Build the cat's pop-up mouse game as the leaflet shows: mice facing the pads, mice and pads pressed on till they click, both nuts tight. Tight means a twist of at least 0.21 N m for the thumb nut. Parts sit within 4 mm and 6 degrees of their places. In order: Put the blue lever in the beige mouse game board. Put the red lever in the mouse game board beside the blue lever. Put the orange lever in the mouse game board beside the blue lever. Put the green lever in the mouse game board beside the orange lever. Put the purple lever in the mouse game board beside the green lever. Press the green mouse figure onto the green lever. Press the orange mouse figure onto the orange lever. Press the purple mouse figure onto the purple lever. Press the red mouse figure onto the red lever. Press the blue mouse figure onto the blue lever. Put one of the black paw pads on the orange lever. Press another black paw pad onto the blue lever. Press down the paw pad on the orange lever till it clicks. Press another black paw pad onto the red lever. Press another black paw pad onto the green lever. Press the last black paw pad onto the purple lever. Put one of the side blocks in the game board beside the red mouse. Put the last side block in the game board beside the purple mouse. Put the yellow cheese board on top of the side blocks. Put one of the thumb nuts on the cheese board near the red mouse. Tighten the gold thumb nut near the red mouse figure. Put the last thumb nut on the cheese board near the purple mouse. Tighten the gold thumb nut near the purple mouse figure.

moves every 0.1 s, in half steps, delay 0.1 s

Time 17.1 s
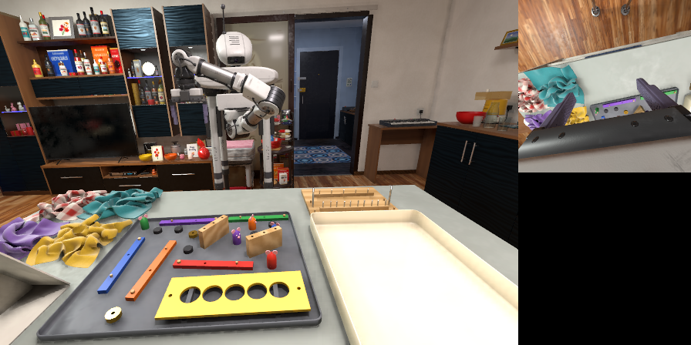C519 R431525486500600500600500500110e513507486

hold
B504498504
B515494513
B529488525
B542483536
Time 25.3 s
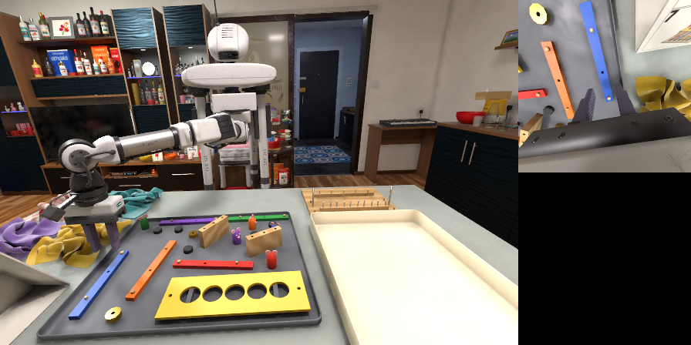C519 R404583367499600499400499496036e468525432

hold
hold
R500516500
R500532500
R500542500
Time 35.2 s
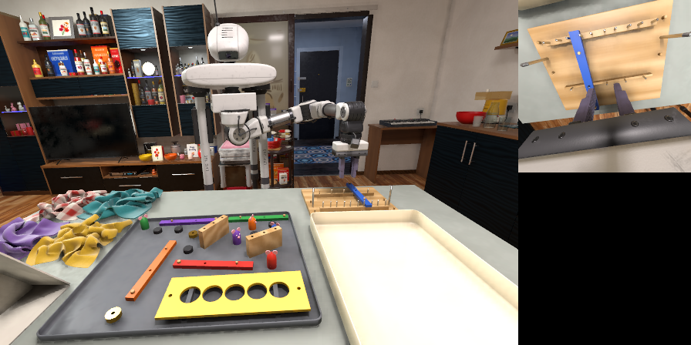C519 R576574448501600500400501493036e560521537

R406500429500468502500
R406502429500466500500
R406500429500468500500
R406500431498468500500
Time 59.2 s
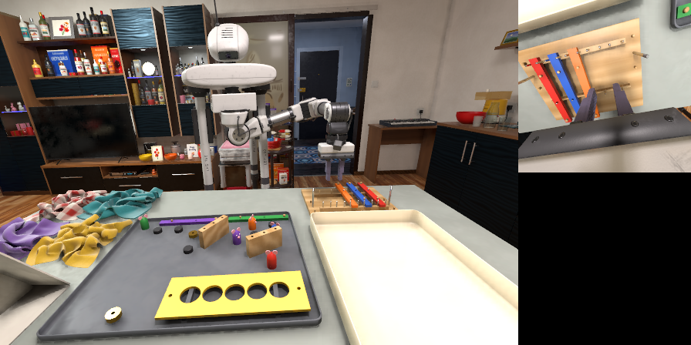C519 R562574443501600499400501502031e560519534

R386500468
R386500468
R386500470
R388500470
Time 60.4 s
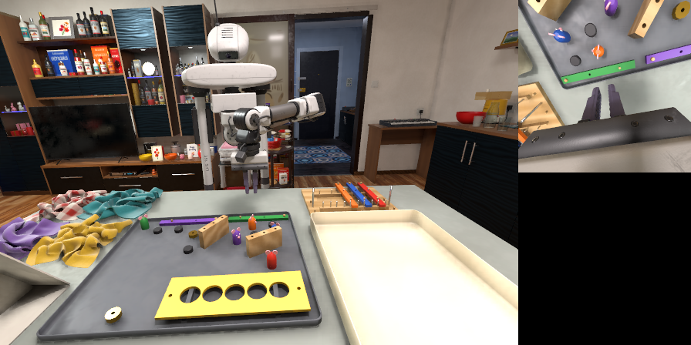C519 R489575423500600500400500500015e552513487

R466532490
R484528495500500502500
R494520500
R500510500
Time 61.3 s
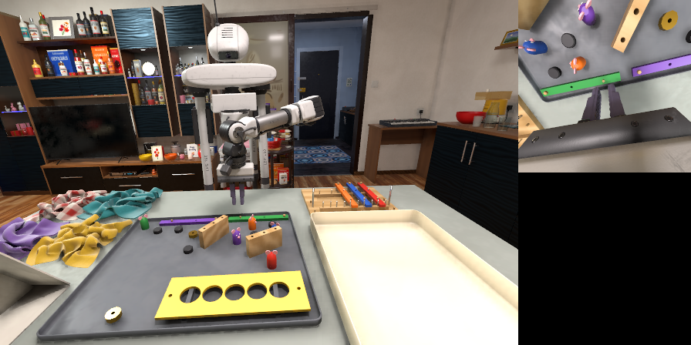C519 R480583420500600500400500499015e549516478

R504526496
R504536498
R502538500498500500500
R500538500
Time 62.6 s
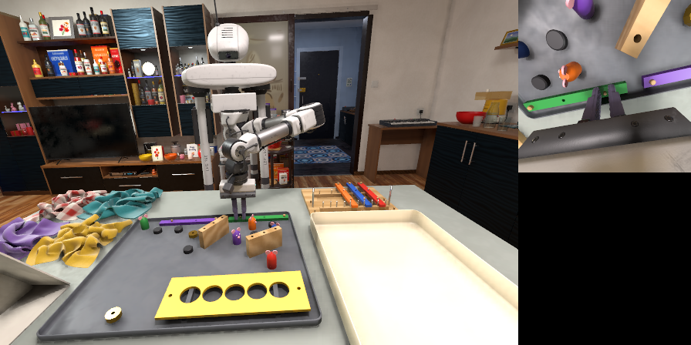C519 R481596420500600499400500499015e550522477

hold
hold
hold
R500500498
R498500492
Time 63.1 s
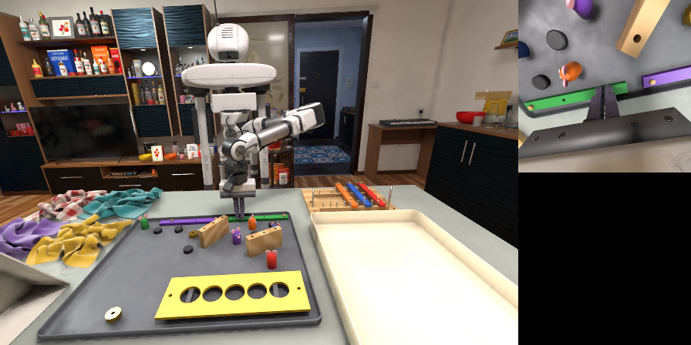C519 R481596420500600499400500499004e550522477

R497500488
R495500484
R495500484
hold
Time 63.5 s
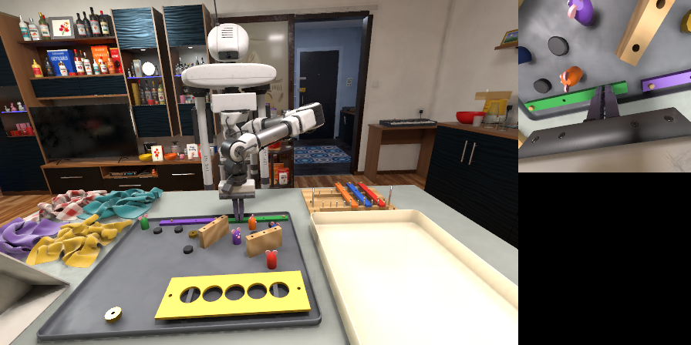C519 R480596417500600500400500499004e549522475

R500500498500500500514
R500500500500500500510
hold
hold
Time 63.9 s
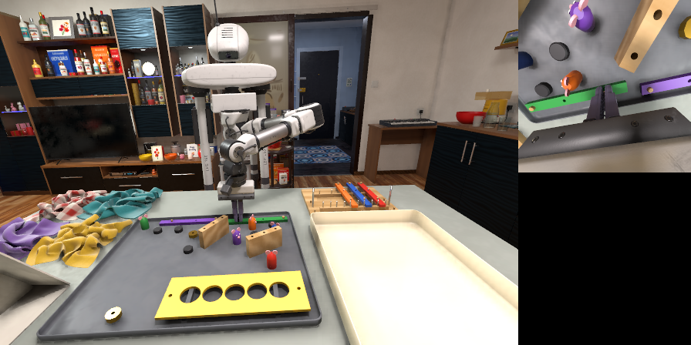C519 R480596416500600500400500499007e548522474

hold
hold
hold
hold
R502492500
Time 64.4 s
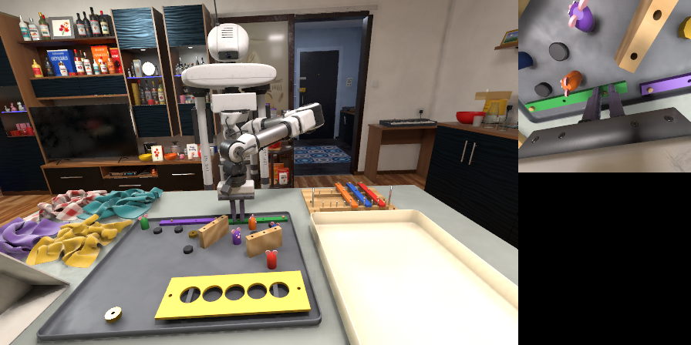C519 R480596416500600500400500499014e548522474

R504482502
R506474502
R506472502500502500521
R504480500500514500500
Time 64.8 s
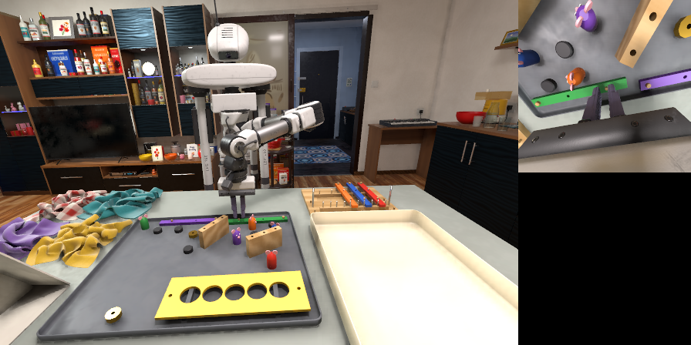C519 R481592416500600500400500499014e548520475

R502488500500528500500
R502490500500544500500
R502490500500558500500
R502490500500570500500
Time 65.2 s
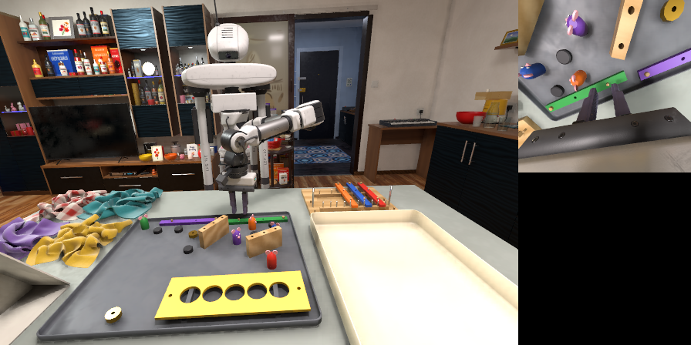C519 R481589416500600499403500524033e549520476

R502490502500576500500
R502490502500578500500
R500490500500580500500
R502490500500580500500
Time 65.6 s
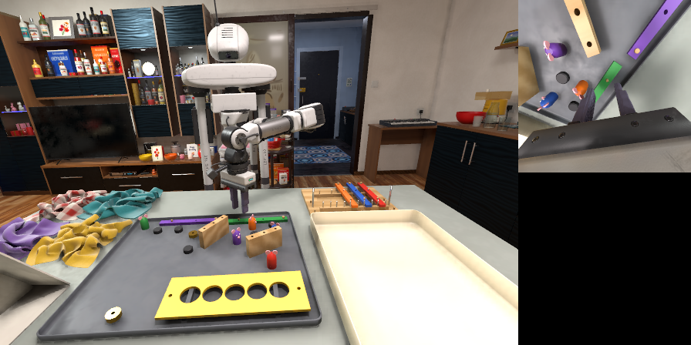C519 R482587417500600499431501572035e550522477

R502490500500578500500e504518500
R502490500500572500500e504518500
R502492500500560500500
R502490500500544500500
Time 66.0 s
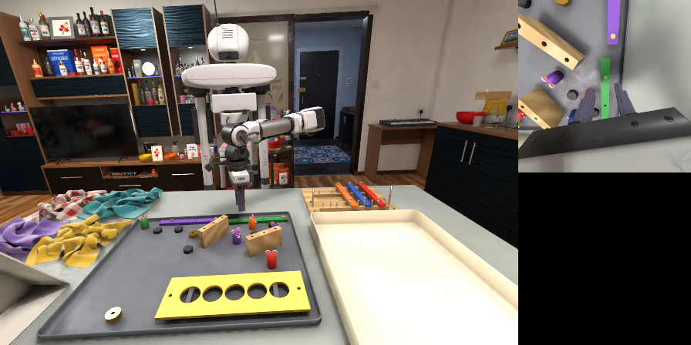C519 R482585417500600499480501598035e551525477

R502490500500530500500
R500494500500516500500
hold
R500500500
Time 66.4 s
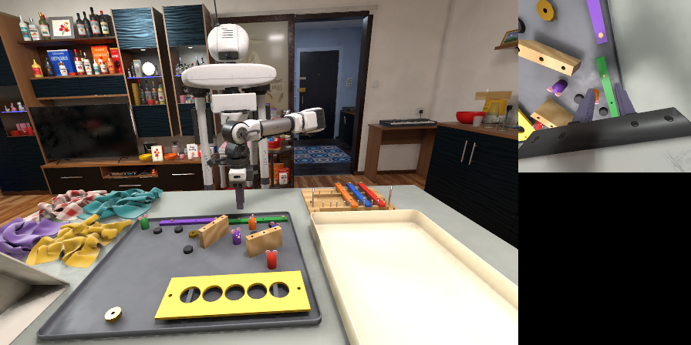C519 R482583417499600499499501600035e551526477

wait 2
R500516500
R500532502500498500500
R500542502
R498542502500498500500
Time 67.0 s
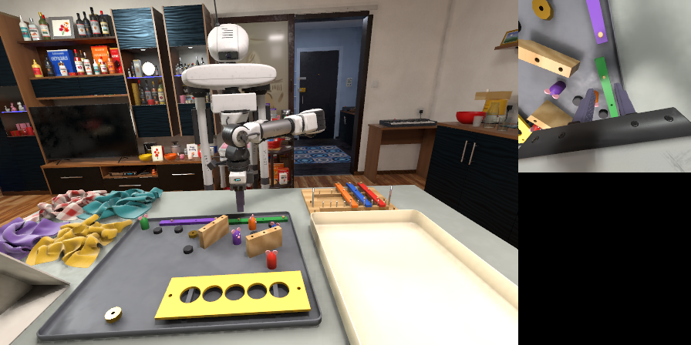C519 R483586417500600499498501600035e551528477

R498544500
R498542500
R500534502
R500522502
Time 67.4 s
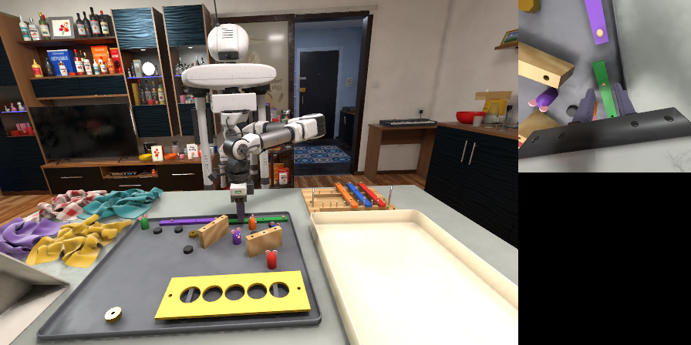C519 R482596417500600499497501600035e551532476

R500510500
hold
hold
hold
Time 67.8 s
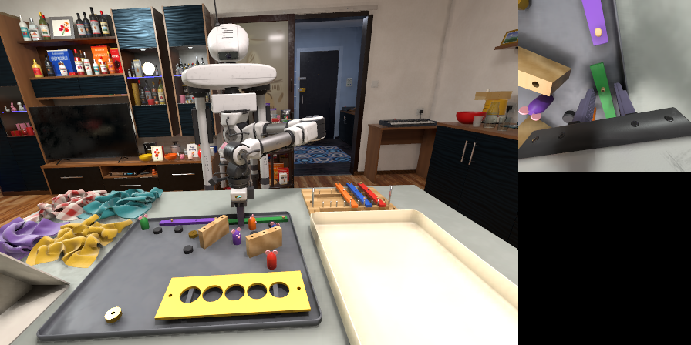C519 R482599417500600499497501600035e551533476

hold
R502500500500500500465
hold
R500500500
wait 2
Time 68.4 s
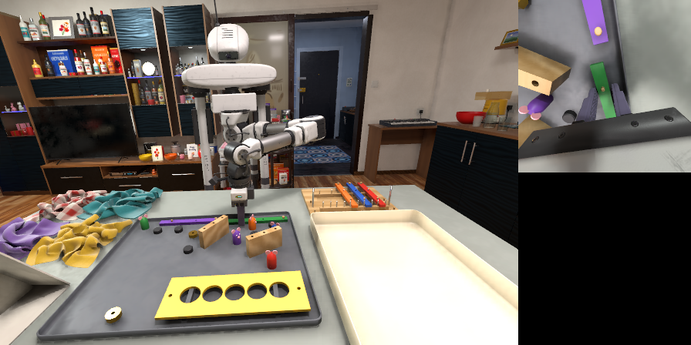C519 R482599417500600499497501600020e552533476

hold
R500492500
R500480500
R500460500
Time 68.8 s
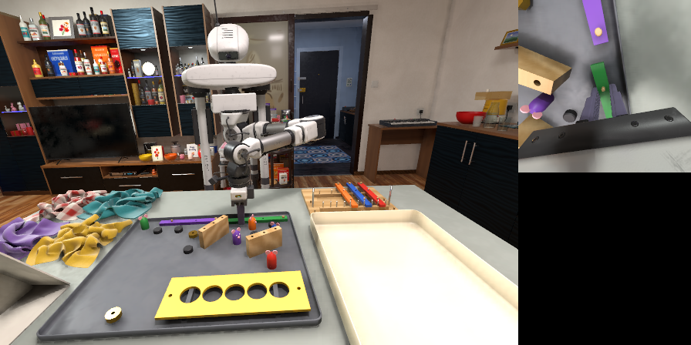C519 R482598417500600499497501600019e551533476

R500438498
R510420501500494500500
R526408505500484500500
R551420513502470500500
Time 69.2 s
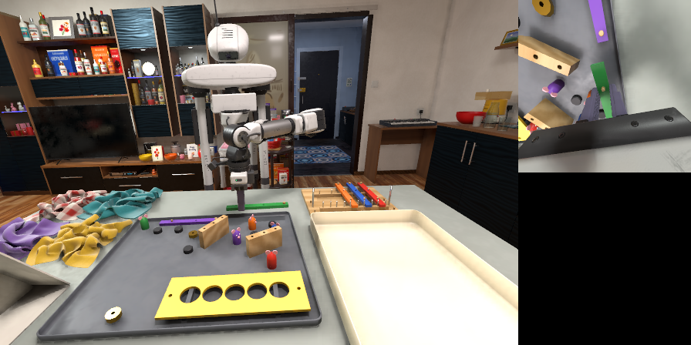C519 R484583417499600499494501600019e551527478

R583452519502456500500
R605478522500446500500
R611494524500440500500
R611498524500436498500
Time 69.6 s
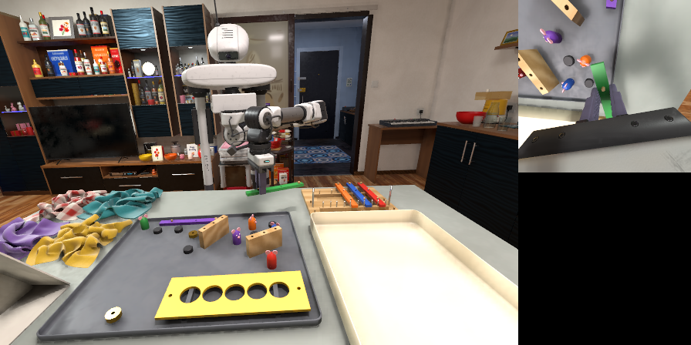C519 R502574422499600499461501592019e556521492

R613500524502436498500e520502579
R613500526500436500500
R613502526500434500500
R611502526502434498500
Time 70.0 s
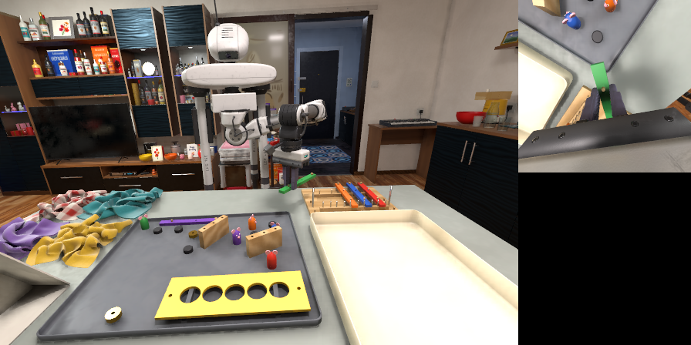C519 R526574427499600499422500563019e560521510

R611500524502436498500
R613502524500440498500
R613506526500446500500
R601518524500458500500
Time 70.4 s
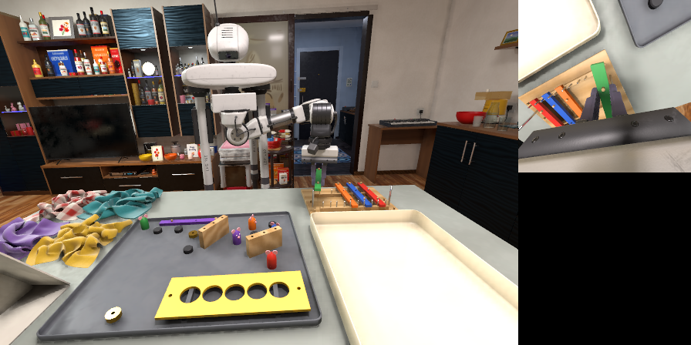C519 R551574433500600500402500521019e561520522

R581532519500470498500
R553542511500482498500
R526544505
R508538500
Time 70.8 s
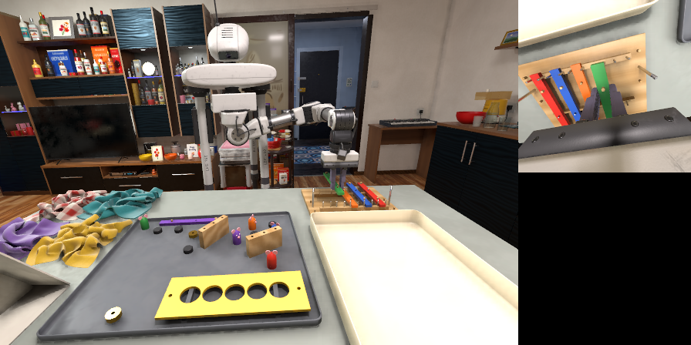C519 R566581436500600500400500501019e561523527

R500524500
R498512500
hold
hold
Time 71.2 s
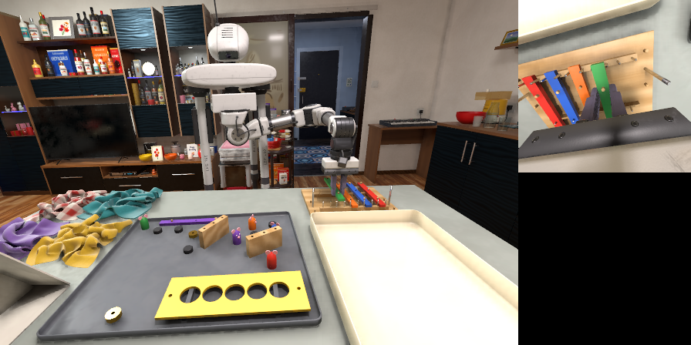C519 R566586436500600499400500501019e562526527

R500500500
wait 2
R500506500
R500512500
R498514498
R498514498
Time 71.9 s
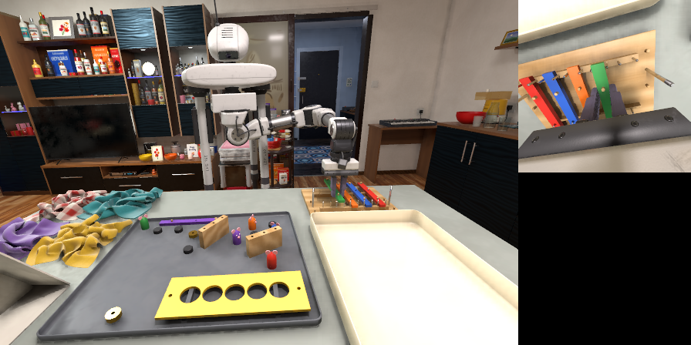C519 R567587436500600500400500501019e562526527

R500516500
R500518500
R500518500
R500516500
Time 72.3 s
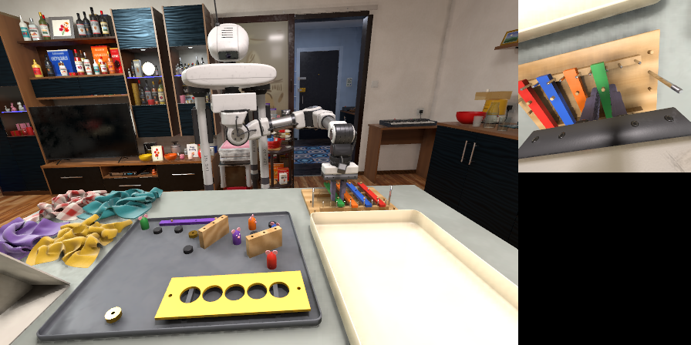C519 R566591436500600499400500501019e562528527

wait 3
R500502502500500500514
R500502502500500500512
R500502500
hold
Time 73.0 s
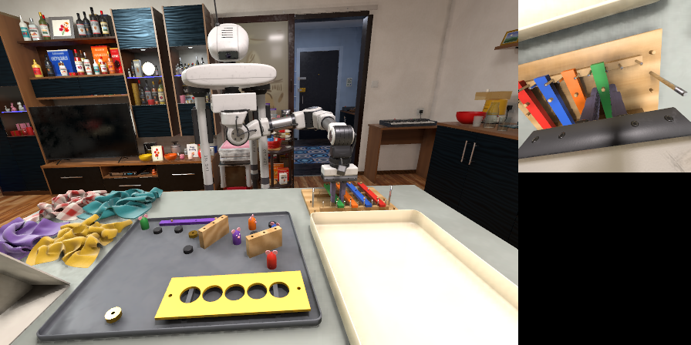C519 R566592436500600499400501501019e562529527

hold
hold
hold
hold
R500482500
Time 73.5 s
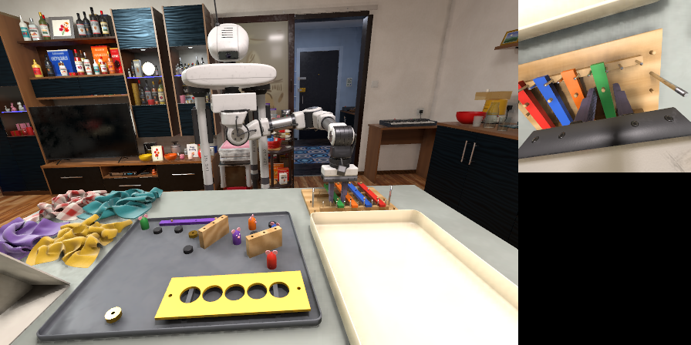C519 R566592436500600499400500501031e562529527

R500462500
R496440500
R484426499500500500484
R446434493
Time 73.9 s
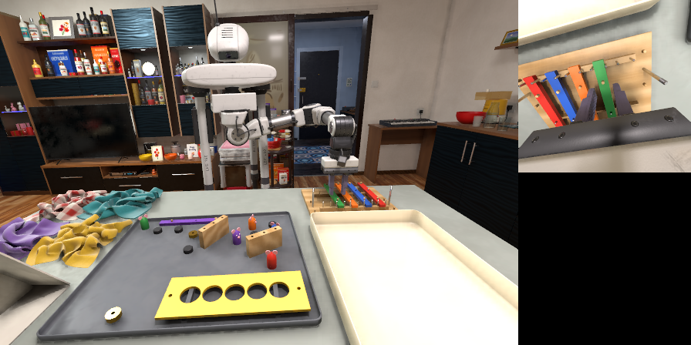C519 R566583436500600499400500501031e562525527

R407454487
R387476486
R381492485
R379498485
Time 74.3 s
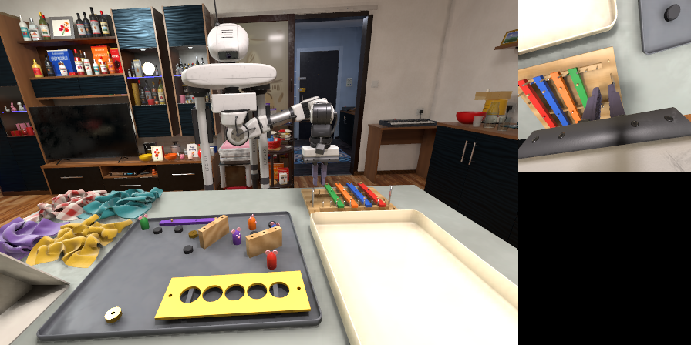C519 R546574434501600499400501501015e560518524

R379500483
R379500485500498502500
R381500485
R381500485
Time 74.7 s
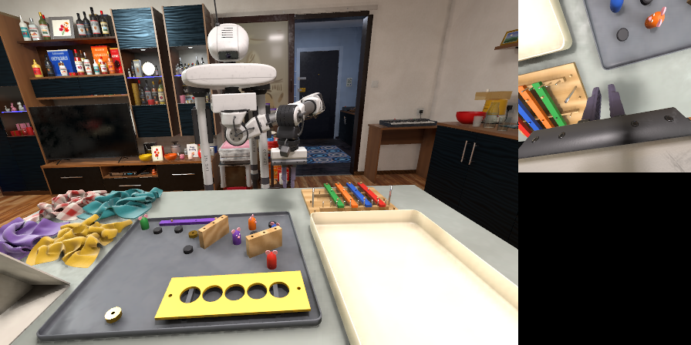C519 R519574430500600499400500500015e559514514

R379500485e482494419
R379500483e483520407
R381500483500498500500e475516402
R381500485e461496404
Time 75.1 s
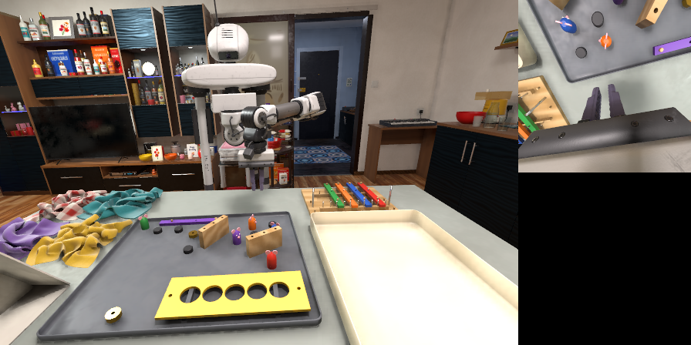C519 R493574427500600499400500500015e555513496

R381500485
R381500485e445498403
R379500483e442520397
R379500485500498502500e431516402
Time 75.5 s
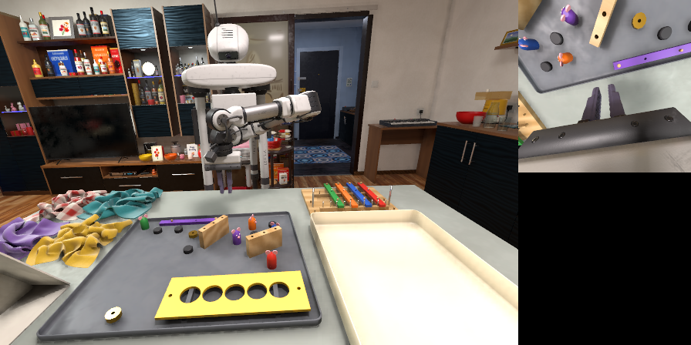C519 R467574423501600500400501499015e545512475

R381500485e419500411
R381500485
R383504485
R397514486
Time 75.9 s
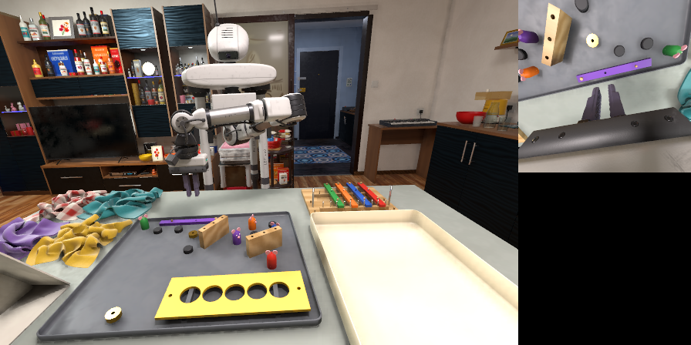C519 R441574420500600500400500498015e528513455

R416524489
R444530493
R466534496500498500500
R486528497
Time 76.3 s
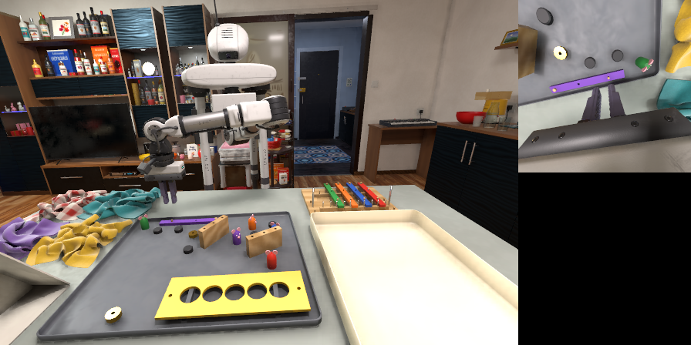C519 R425580418500600500400500498015e513514444

R494518500
R500510500
hold
hold
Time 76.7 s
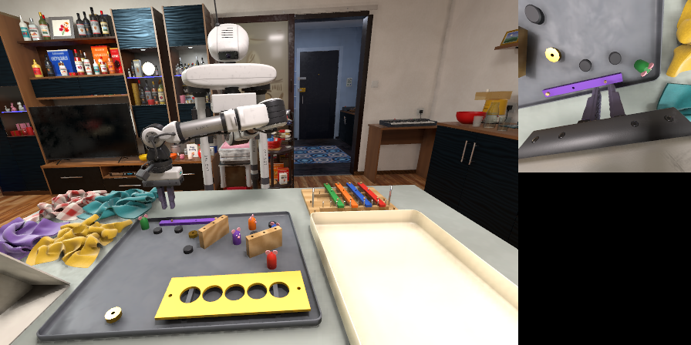C519 R424583418500600500400500497015e510516442

hold
hold
R500512502
R498526502498500500500
R498534502
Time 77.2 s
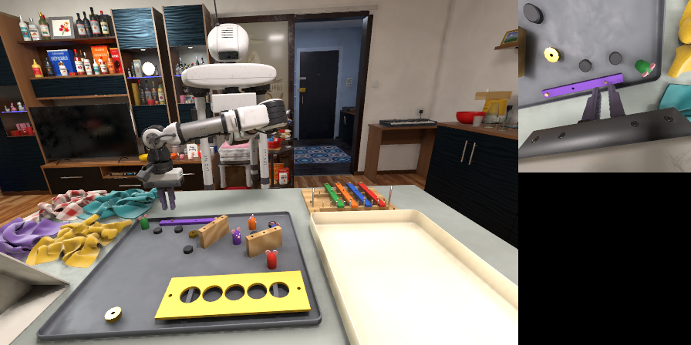C519 R424585418500600500400500497015e511516442

R500536500
R500538500
R500536500
R500528500
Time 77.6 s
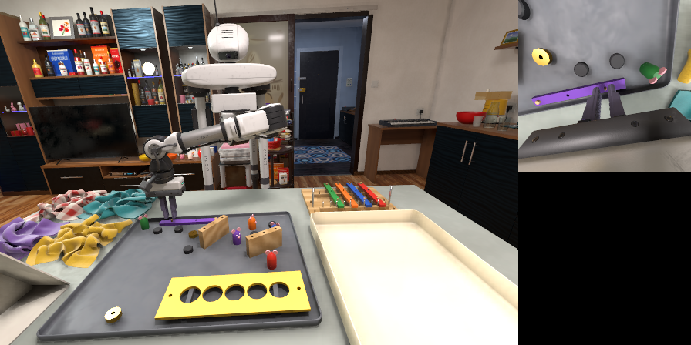C519 R424593418500600499400500497015e510519441

R500520500
hold
hold
R500500502500500502485
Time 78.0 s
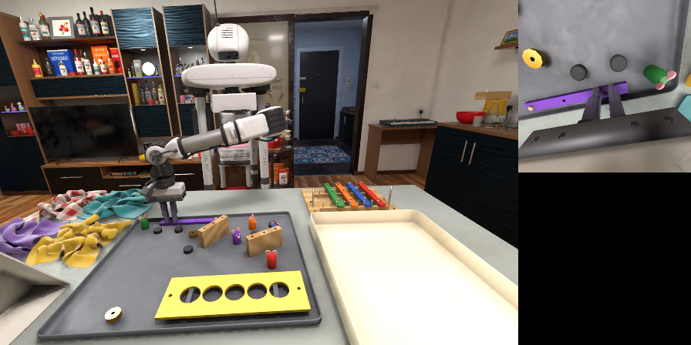C519 R424596418500600499400500497015e510522440

hold
R500500500
hold
R500500498
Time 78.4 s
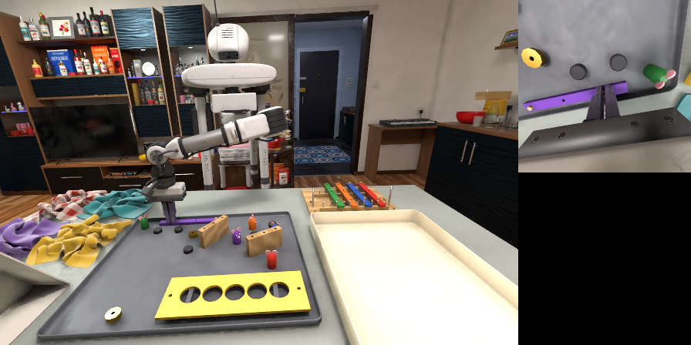C519 R424596418499600499400499497005e510522441

R498500492
R497500486
R495500484
R495498484
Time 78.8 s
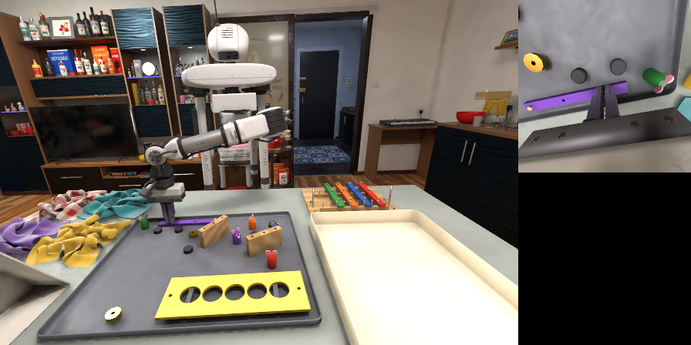C519 R423596416499600499400499497005e510522440

hold
R500500496500500500514
R500500500500500500510
R500500500
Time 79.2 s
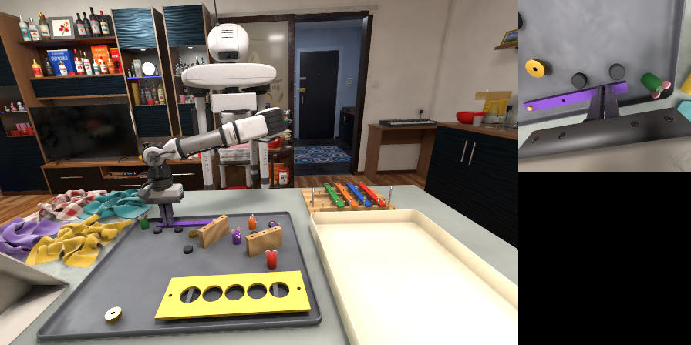C519 R423596414499600499400499498005e509522440

R500500500
hold
hold
hold
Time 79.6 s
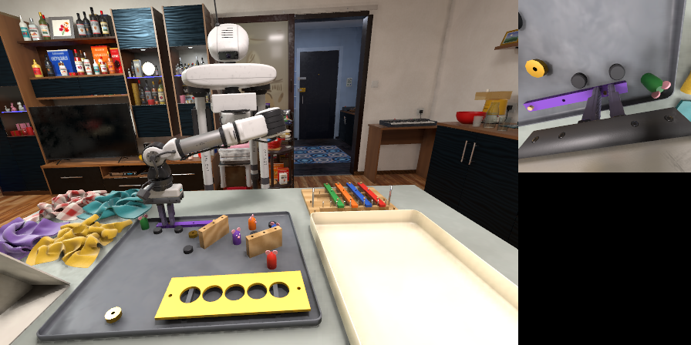C519 R423596414499600499400499498015e509522440

hold
R500484500
R500466500
R500456500
R502458500
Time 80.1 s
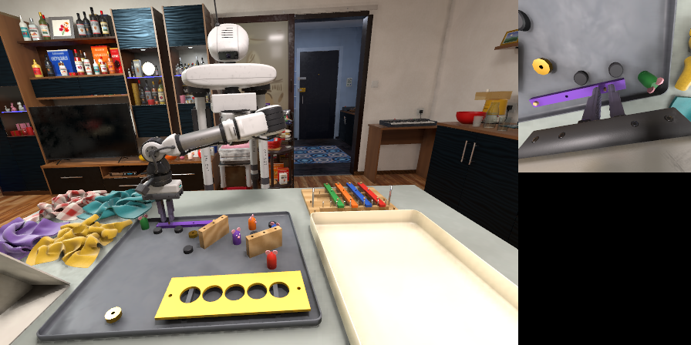C519 R423591414499600499400499498015e509521440

R500458498
R500458500
R504458500
R512460501500502498521
